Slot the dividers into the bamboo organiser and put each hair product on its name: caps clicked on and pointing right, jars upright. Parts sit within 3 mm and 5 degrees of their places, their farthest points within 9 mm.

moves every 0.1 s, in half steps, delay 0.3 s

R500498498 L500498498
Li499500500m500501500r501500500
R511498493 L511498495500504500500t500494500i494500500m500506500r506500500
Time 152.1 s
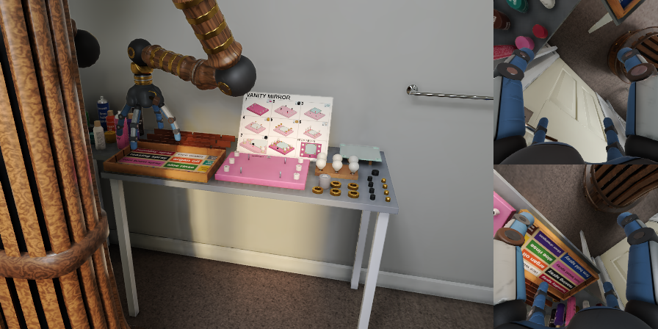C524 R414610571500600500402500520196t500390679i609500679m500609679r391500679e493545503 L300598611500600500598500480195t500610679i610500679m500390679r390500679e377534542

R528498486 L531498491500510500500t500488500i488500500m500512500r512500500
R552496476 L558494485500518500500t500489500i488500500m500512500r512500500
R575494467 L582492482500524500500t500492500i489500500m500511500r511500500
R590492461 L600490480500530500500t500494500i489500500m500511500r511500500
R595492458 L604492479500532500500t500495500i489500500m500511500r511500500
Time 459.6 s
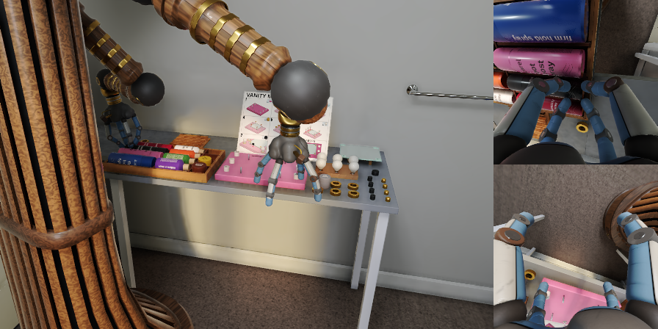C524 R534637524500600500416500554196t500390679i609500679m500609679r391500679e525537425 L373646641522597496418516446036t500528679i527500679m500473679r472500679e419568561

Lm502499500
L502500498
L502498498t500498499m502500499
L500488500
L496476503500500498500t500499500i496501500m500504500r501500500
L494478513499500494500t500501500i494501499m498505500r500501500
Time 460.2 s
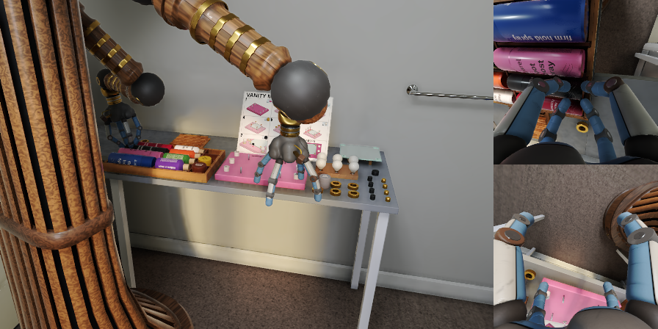C524 R534637524500600500416500554196t500390679i609500679m500609679r391500679e525537425 L373646641522597495418516446036t500528679i527500679m501472679r472499679e419568561

L492486528498500488500r499501500
L493496546495500483500t500499500i498500499m499501499r501501500
L493502558495500479500t500495498i495500497m499505497r507501497
L492504550497500480500t500499500i499500500m500502500r501500500
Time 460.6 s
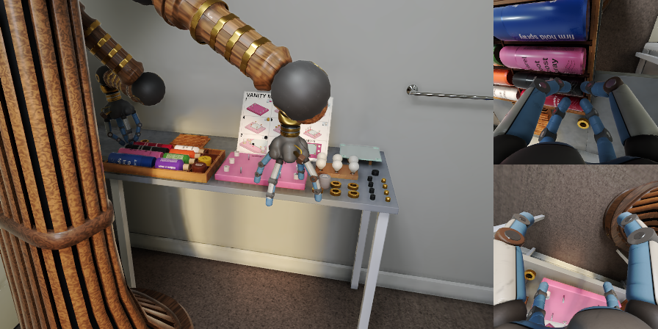C524 R534637524500600500416500554196t500390679i609500679m500609679r391500679e525537425 L373642642524597495418517446032t500527678i525500679m501475679r473499679e419568563

L495502535498500484500t500497501m500502501r503500501e484496555
L499506516i501500502
L499512504t500496501r504500501
L498514498t500497499i495500498m500506498r505500498
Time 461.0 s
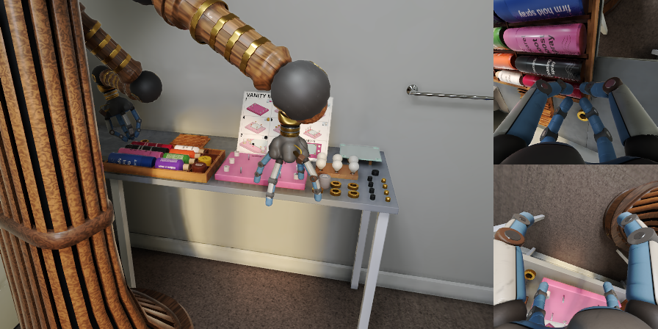C524 R534637525500600500416500554196t500390679i609500679m500609679r391500679e525537425 L372642653537593491421526445026t500524677i520500677m500479677r476500677e413570579

L498514498t500499500i499500500m500501500r502500500
L498514500m500499500
L498514500i502500501
L498508500
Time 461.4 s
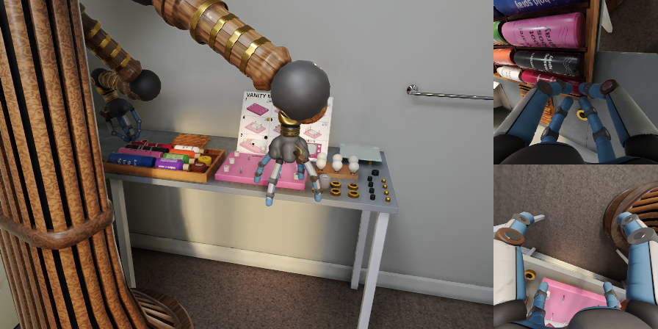C524 R534637524500600500416500554196t500390679i609500679m500609679r391500679e525537425 L373643655540591491422528445023t500522679i521500679m500479679r478500679e411570583

L502502500
hold
L504500497
L504500497
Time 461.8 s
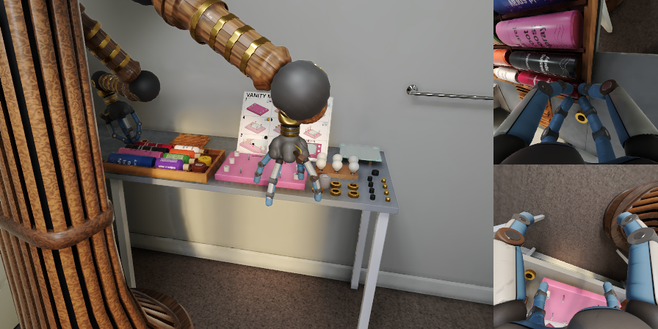C524 R534637524500600500416500554196t500390679i609500679m500609679r391500679e525537425 L373646655540591491422528445021t500520678i520500679m500479678r479500679e411570583

hold
L500500500
hold
Lr501500499
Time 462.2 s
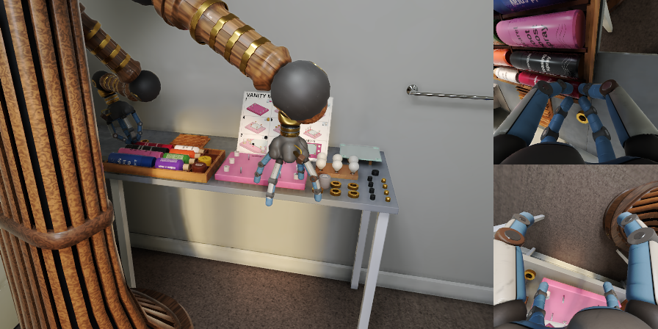C524 R534637524500600500416500554196t500390679i609500679m500609679r391500679e525537425 L374646655539591491422528445022t500520679i521500679m500479678r479500679e412570582

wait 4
Lr499500500
hold
L500502500
hold
hold
L496482501
L486462504502500502500t500505501i503500500m500497500r497500500
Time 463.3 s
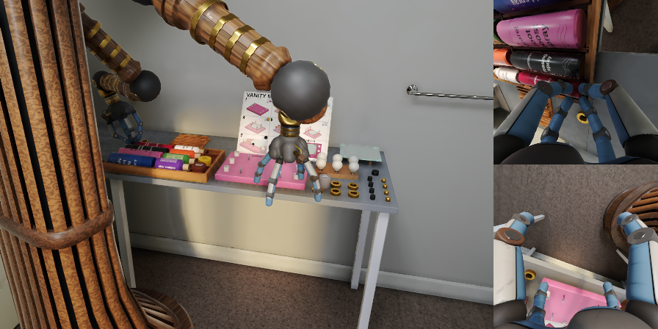C524 R534637524500600500416500554196t500390679i609500679m500609679r391500679e525537425 L374646655539591491422528445021t500520679i521500679m500479678r479500678e412570582

L456460517504500510500t500509500i509500500m500491500r492500500e505484530
L426468530502500516500t500513500i514500500m500486501r486500501e508464564
L409478541503500518500t500516500i517500501m500483501r483500501e505452586
L402486546505500519500t500512500i514500501m500486501r486500501e490464580
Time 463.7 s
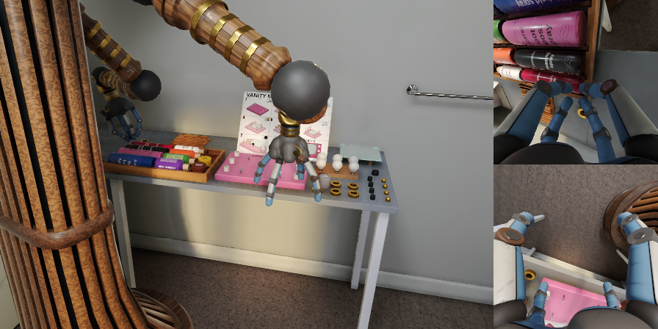C524 R534637524500600500416500554196t500390679i609500679m500609679r391500679e525537425 L372641656538592492421528445026t500523679i522500679m500478678r478500678e412570582

L398488546505500519500i509500500r492500500e469492558
L398488544503500520500m500496500e456510541
L399488542505500519500e453514536
L400490544505500519500r499500500e453514534
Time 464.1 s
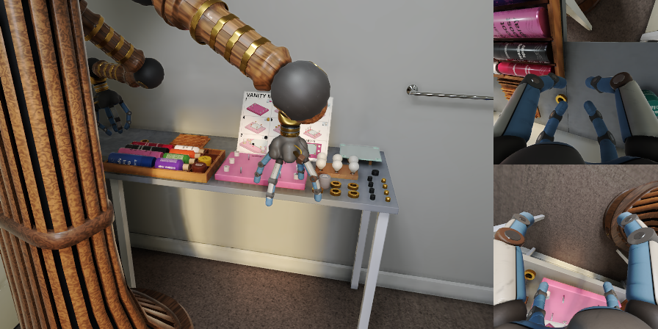C524 R534637524500600500416500554196t500390679i609500679m500609679r391500679e525537425 L355637664527596494418520446058t500539679i538500679m500462679r462500679e412562598

L404496543505500521500e454512529
L411502540505500519500e459512523
L438514528504498515500e471514509
L466524515504498514500e487514494
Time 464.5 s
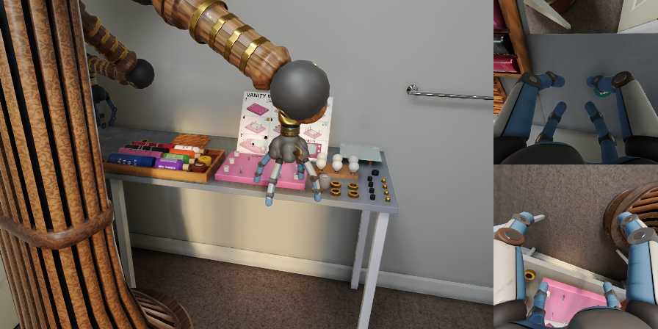C524 R534637524500600500416500554196t500390679i609500679m500609679r391500679e525537425 L330634675512599497416508446064t500541679i542500679m500458679r458500679e401564608

L485518504
hold
hold
hold
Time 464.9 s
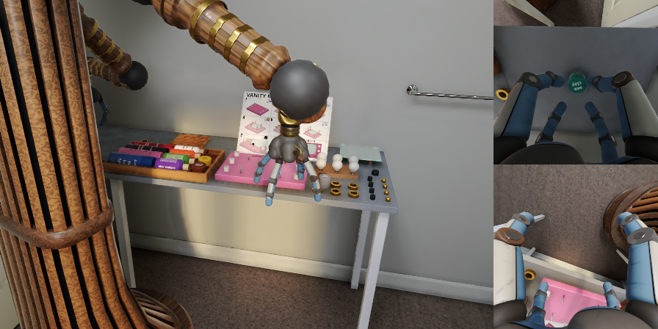C524 R534637524500600500416500554196t500390679i609500679m500609679r391500679e525537425 L318638681501600499416500446064t500541679i542500679m500458679r458500679e394567611

L498502500
hold
hold
hold
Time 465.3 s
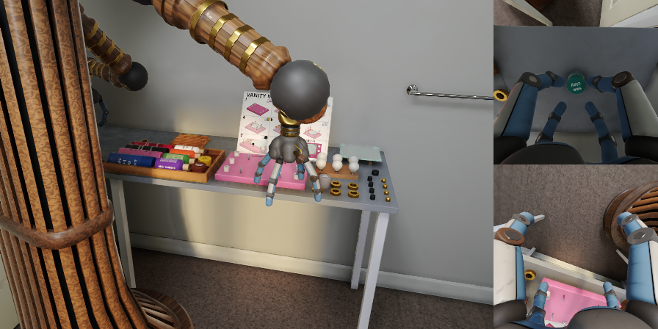C524 R534637524500600500416500554196t500390679i609500679m500609679r391500679e525537425 L318638680500600500416500446064t500541679i542500679m500458679r458500679e394567610

L496514499
L495528497
L495536497
L496536499
L496532499
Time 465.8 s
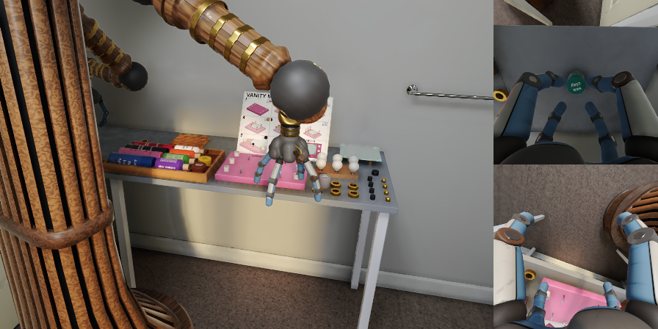C524 R534637524500600500416500554196t500390679i609500679m500609679r391500679e525537425 L318639681500600500416500446064t500541679i542500679m500458679r458500679e393568610

L498526500t500497500i497500500m500504500r503500500e498502498
L500516500502502500500t500495500i495500500m500506500r506500500e502500500
Lt500495500i495500500
Lt500495500i495500500m500506500r506500500
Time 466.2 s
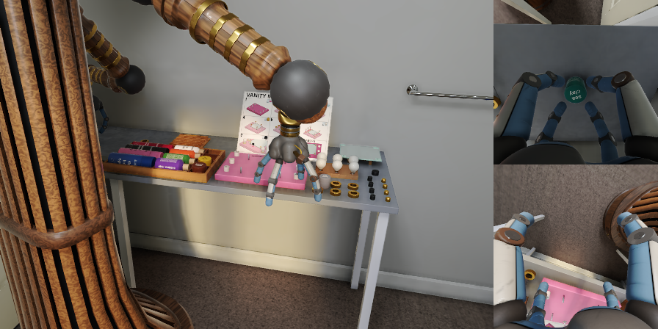C524 R534637524500600500416500554196t500390679i609500679m500609679r391500679e525537425 L318647680500600500416500446064t500541679i542500679m500458679r458500679e391570608

Lt500495500i495500500m500506500r506500500
Lt500495500i495500500m500506500r506500500
Lt500495500i495500500m500503500r503500500
Lt500499500i495500500m500500499r500500499
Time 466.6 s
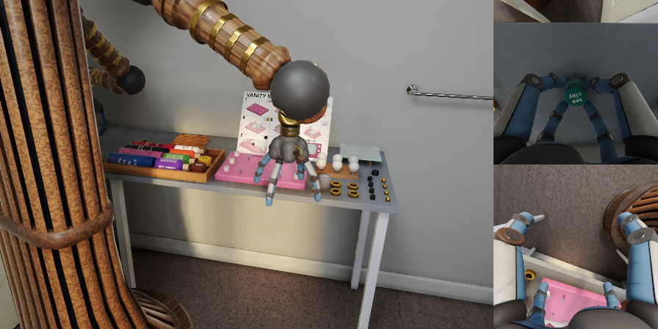C524 R534637524500600500416500554196t500390679i609500679m500609679r391500679e525537425 L318649680500600500416500446054t500536679i538500679m500463679r463500679e392570608

Lt500498499i499500499m499504498r503500498
Lt500495497i494500497m499510496r509500496
Lt500491496i489500495m500515494r515500494
Lt500489495i485500494m500518493r518499493
Li486500494
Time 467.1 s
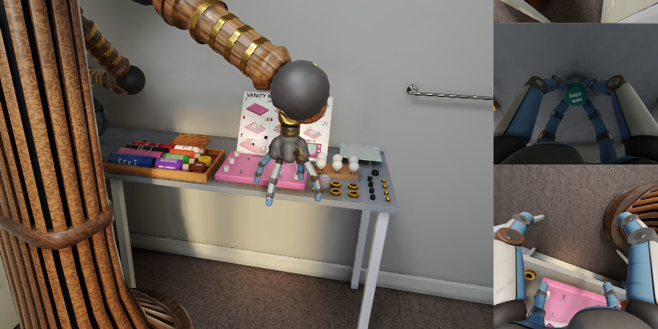C524 R534637524500600500416500554196t500390679i609500679m500609679r391500679e525537425 L318649680500600500416501446046t500532680i532500679m501466680r466500679e392570608

L498496498t500489495m499516493r516500493
L498478498
L500456498
L511432494e523482504
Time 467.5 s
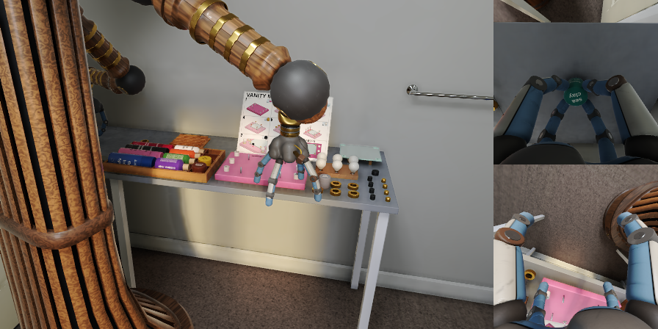C524 R534637524500600500416500554196t500390679i609500679m500609679r391500679e525537425 L318649680500600500416500446043t500531679i531500678m501469679r469500679e392570608

L526416488e536478498
L551422478e549480478
L576442468e560484458
L591466461e566488441
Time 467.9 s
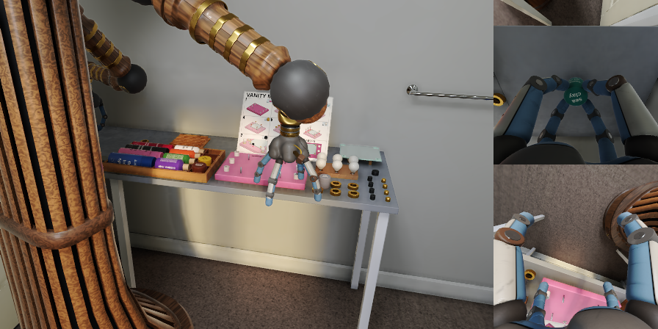C524 R534637524500600500416500554196t500390679i609500679m500609679r391500679e525537425 L319640680500600501416501446043t500531679i531500678m501469679r469500679e394568608

L597484458e564490431
L599494458e561486428
L598500456e559484426
L598502456e555482425
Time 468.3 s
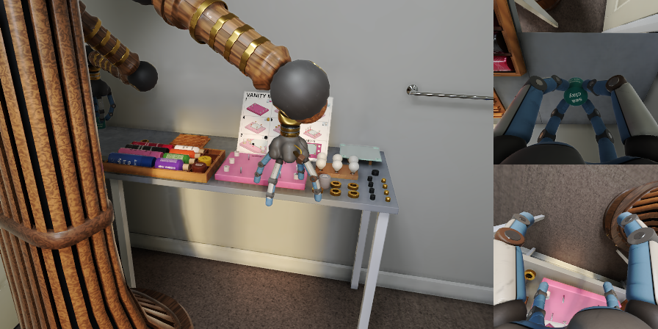C524 R534637524500600500416500554196t500390679i609500679m500609679r391500679e525537425 L332628675500600501416501446043t500531679i531500678m501469679r469500679e407565599

L599500458e551478423
L599500458e547474424
L599500458e545474424
L599500458e539472425
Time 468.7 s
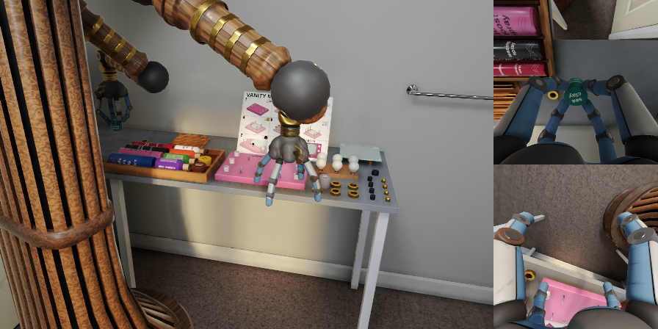C524 R534637524500600500416500554196t500390679i609500679m500609679r391500679e525537425 L356627664500600501416501446043t500531679i531500678m501469679r469500679e420562582

L599498458e535470428
L597498458498500500500e531468428
L597498458m498516492e528468431
L597498458e524468433
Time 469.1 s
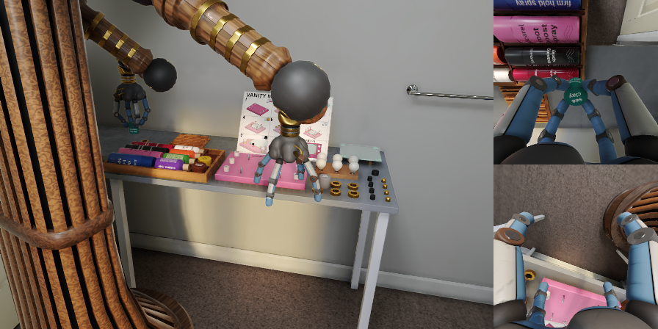C524 R534637524500600500416500554196t500390679i609500679m500609679r391500679e525537425 L379627655500600501416501446043t500531679i531500678m501469679r469500679e430557564

L597500458e518468436
L597498458e517468439
L599498458e513468443
L597498458e510470446
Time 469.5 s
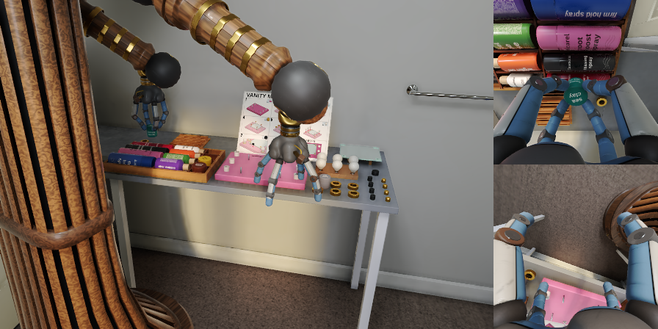C524 R534637524500600500416500554196t500390679i609500679m500609679r391500679e525537425 L401627646500600501416500446043t500531679i531500678m501469679r469501679e436550548

L599498458500502498500e508470450
L597498458e507472456
L597498458e508472460
L597500458e505476467
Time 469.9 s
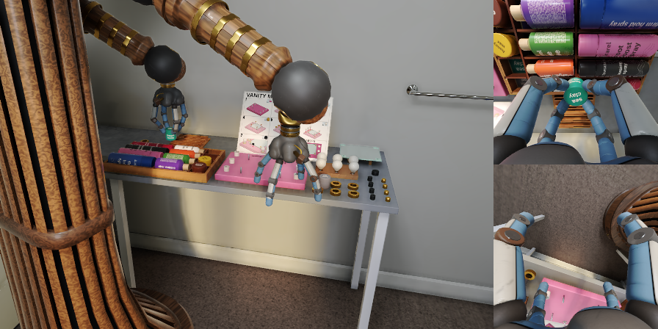C524 R534637524500600500416500554196t500390679i609500679m500609679r391500679e525537425 L423627637499600500416500446043t500531679i531500678m501469679r469501679e439543534

L597506458e504480471
L589518462e501486480
L576530468e498496490
L547536478
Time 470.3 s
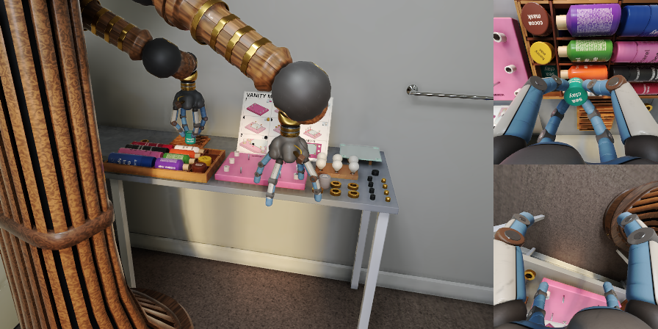C524 R534637524500600500416500554196t500390679i609500679m500609679r391500679e525537425 L446627627500600500415500447043t500531679i531500678m501469679r469501679e440537525

L517536489
L500522498
hold
hold
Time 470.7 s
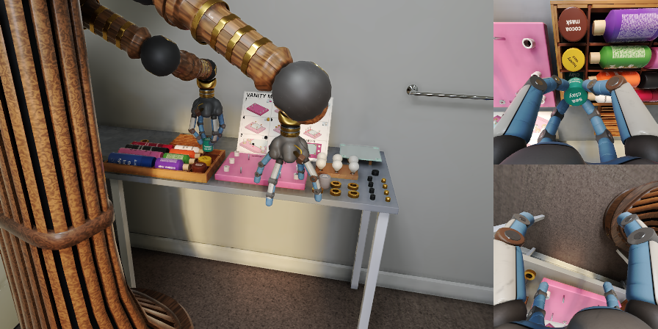C524 R534637524500600500416500554196t500390679i609500679m500609679r391500679e525537425 L462633621499600500415500447043t500531679i531500678m501469679r469501679e439536522

hold
Li486499493m498516493r515500493
hold
hold
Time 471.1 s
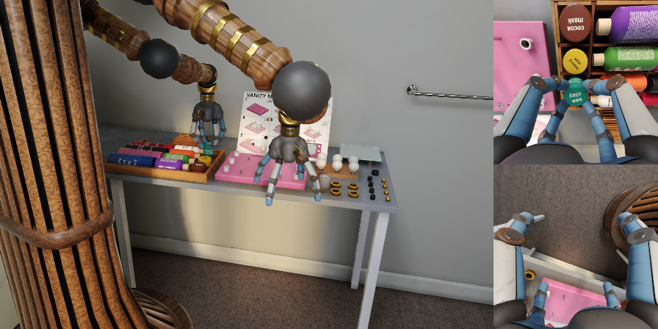C524 R534637524500600500416500554196t500390679i609500679m500609679r391500679e525537425 L463637620500600500415500447043t500531679i531500678m501469679r469501679e439538523

hold
hold
L496496499
hold
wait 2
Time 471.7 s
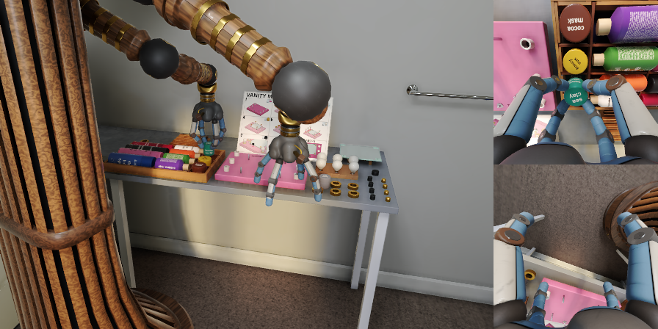C524 R534637524500600500416500554196t500390679i609500679m500609679r391500679e525537425 L463637620500600500415500447043t500531679i531500678m500469679r468501679e439538523

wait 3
L500512502502500500500
L501528504504500499500
L498536502
L498534500502500500500
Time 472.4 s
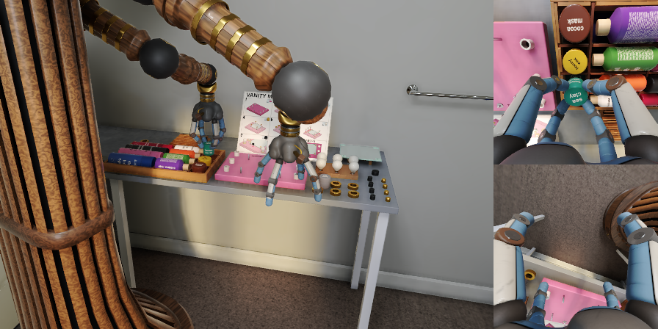C524 R534637524500600500416500554196t500390679i609500679m500609679r391500679e525537425 L463637620500600500415500447043t500531679i531500678m500469679r468501679e439538523

L498528498i487501494r516499493
L498520498t500492496i490501495m499512495r512499495e501504506
Lt500497499i496500499m500504499r504500499
Lt500501500i500499500m500499500r499500500
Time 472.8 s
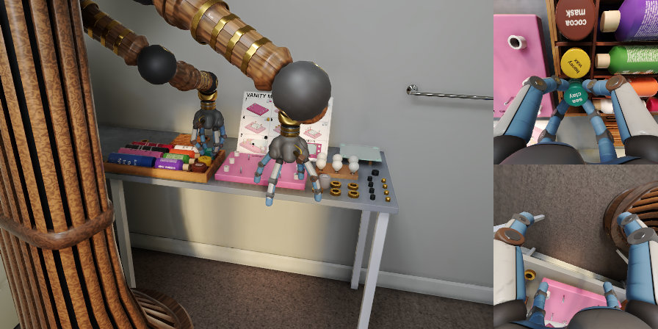C524 R534637524500600500416500554196t500390679i609500679m500609679r391500679e525537425 L463644621500600502415501447043t500531679i531500678m500469679r468501679e437542524

Lt500501500i501500500m500499500r499500500
Lt500502499i502500499m500499499r498500499
Lt500502499i502500499m500498499r498500499
Lt500504500i504500500m500495500r496500500
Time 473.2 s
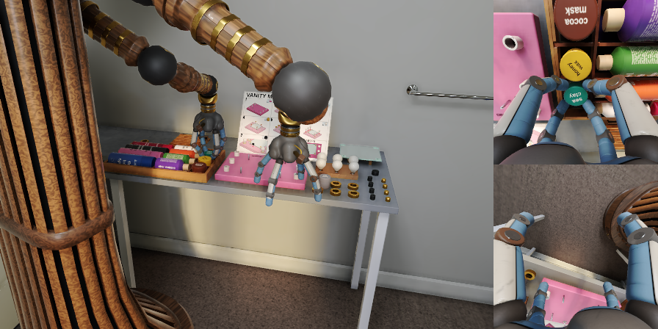C524 R534637524500600500416500554196t500390679i609500679m500609679r391500679e525537425 L463647621500600502415501447045t500532679i532500679m500468680r467501680e437543524

Lm500496500
Li503500501
Lr499499500
hold
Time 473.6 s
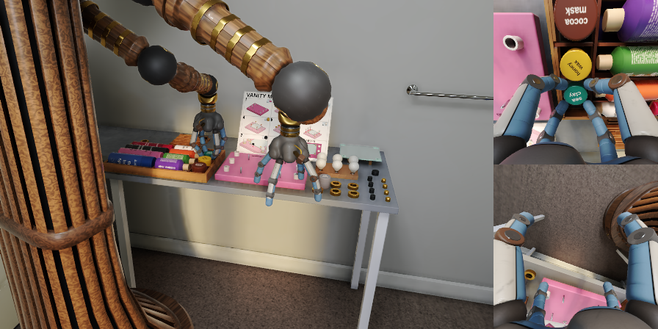C524 R534637524500600500416500554196t500390679i609500679m500609679r391500679e525537425 L463647621500600502415501447051t500535678i534500678m500465679r465501679e437543524

hold
L498484498
L498466498
L498448498
L496440501
L498448500
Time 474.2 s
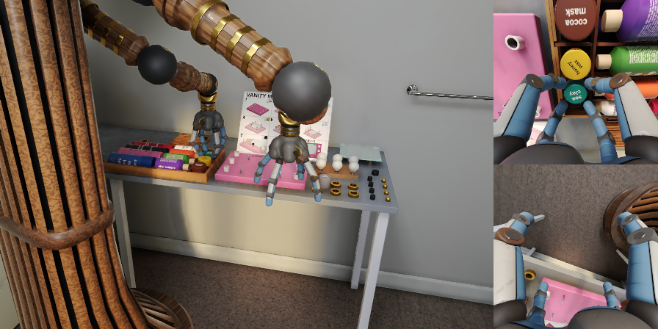C524 R534637524500600500416500554196t500390679i609500679m500609679r391500679e525537425 L463645621500600502415501447055t500537679i537500679m500462679r462500679e437542524

L498464500e510478498
L496482501
hold
hold
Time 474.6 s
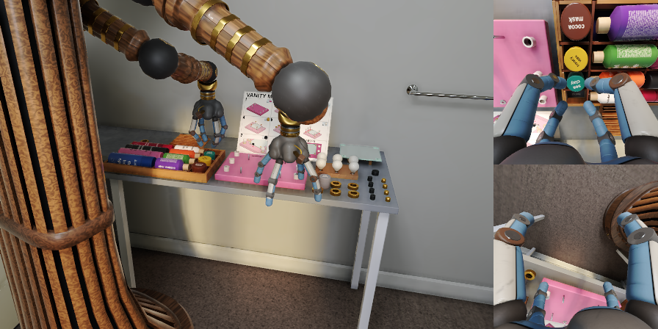C524 R534637524500600500416500554196t500390679i609500679m500609679r391500679e525537425 L463633621500600502415502447055t500537679i537500679m500462679r462500679e439538521

L498498498
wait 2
B501498500
B503491500
B506483500
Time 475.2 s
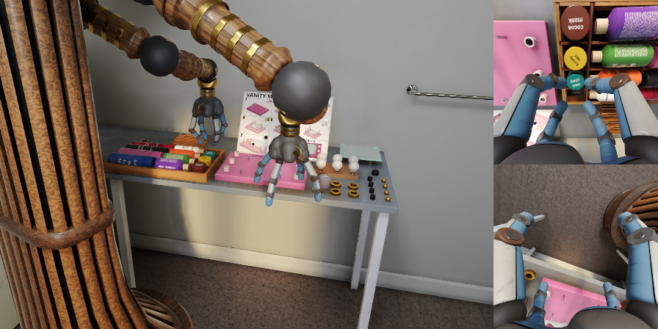C524 R534637524500600500416500554196t500390679i609500679m500609679r391500679e525537425 L463632621500600502415501447055t500537679i537500679m500462679r462500679e439536521

B509474500
B512467499
B514461499
B515457500
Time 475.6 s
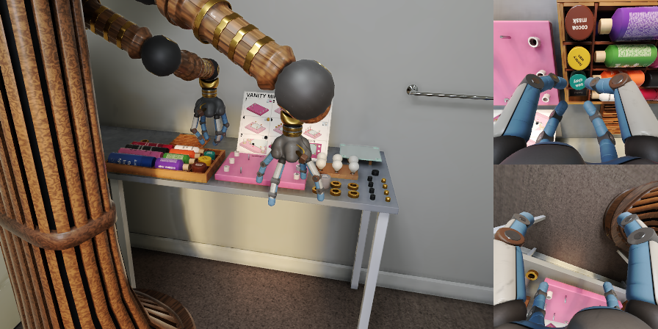C524 R537637524500600500416500554196t500390679i609500679m500609679r391500679e529537424 L466632620500600502415501447055t500537679i537500679m500462679r462500679e443536520

B516454500
B517453500
B516454500
B515457500
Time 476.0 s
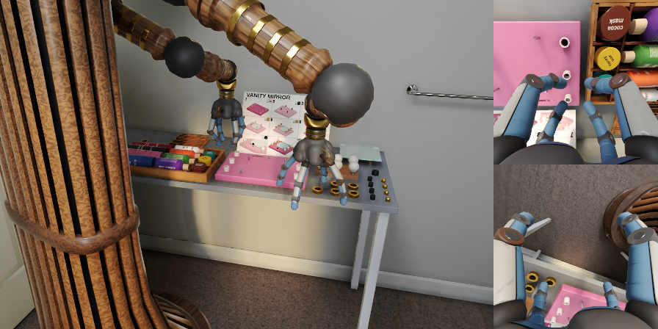C524 R555638519500600500416500555196t500390679i609500679m500609679r391500679e546537420 L485632616500600502415501447055t500537679i537500679m500462679r462500679e460536516

B514461499
B512466499
B509473500
B506482500
